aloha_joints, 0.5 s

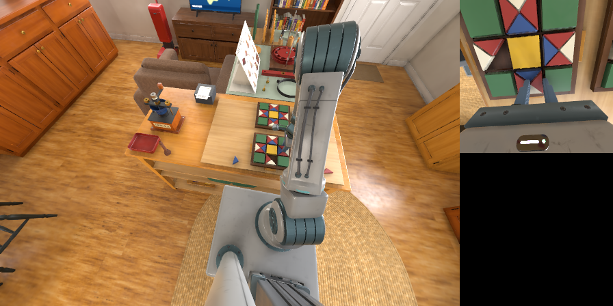R joints -12 39 -22 125 41 23 45, 459 -45 50, 1 1 -100, 100 2 1, 26. Torso joints 535. Base. Camera -12 162 756, 47 9 -88, 19 -98 0
[-0.214, 0.683, -0.391, 2.189, 0.718, 0.393, 0.782, 0.23, 0.535, 0.000, 0.000, 0.000]

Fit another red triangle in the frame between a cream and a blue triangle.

[-0.214, 0.685, -0.391, 2.187, 0.718, 0.395, 0.782, 0.37, 0.535, 0.000, 0.000, 0.000]
